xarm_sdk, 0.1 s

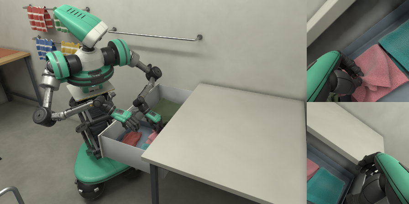R 538 7 237, 15 26 -95, 80 54 27, 60, tips 15 10 125, 21 84 126, 4 84 125, -12 85 121, -28 86 109. L 457 221 64, 10 6 -99, -88 -47 -12, 0, tips 12 -45 123, 21 -57 126, 3 -57 126, -13 -49 122, -28 -51 109. Base. Camera 1454 -457 976, -72 48 -50, 57 82 -4
right.set_servo_cartesian([538.1, 7.5, 237.1, 164.1, -7.6, 126.1])
right.set_gripper_position(528)
right.move_thumb(15.0, 9.5, 124.8)
right.move_index(21.0, 84.3, 125.6)
right.move_middle(4.1, 83.9, 125.2)
right.move_ring(-12.2, 85.1, 121.3)
right.move_little(-27.5, 86.4, 109.5)
left.set_servo_cartesian([456.6, 221.5, 64.2, -173.4, 0.3, -62.0])
left.set_gripper_position(0)
left.move_thumb(12.2, -44.8, 122.5)
left.move_index(20.6, -57.0, 126.4)
left.move_middle(2.9, -56.7, 125.8)
left.move_ring(-12.5, -49.2, 122.1)
left.move_little(-27.8, -51.0, 109.5)
base.move(0.0, 0.0, 0.0)

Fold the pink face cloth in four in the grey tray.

right.set_gripper_position(532)
right.move_thumb(15.2, 8.6, 124.7)
right.move_index(21.0, 84.3, 125.3)
right.move_middle(4.1, 84.0, 125.2)
right.move_ring(-12.3, 84.9, 121.3)
right.move_little(-27.6, 86.5, 109.5)
left.set_servo_cartesian([456.5, 218.6, 60.2, -174.0, 0.4, -61.7])
left.move_thumb(17.7, -65.0, 113.3)
left.move_index(20.0, -39.1, 119.2)
left.move_middle(4.6, -46.8, 120.9)
left.move_ring(-12.5, -49.0, 122.1)
left.move_little(-27.9, -50.9, 109.5)
base.move(0.0, -0.2, 0.0)
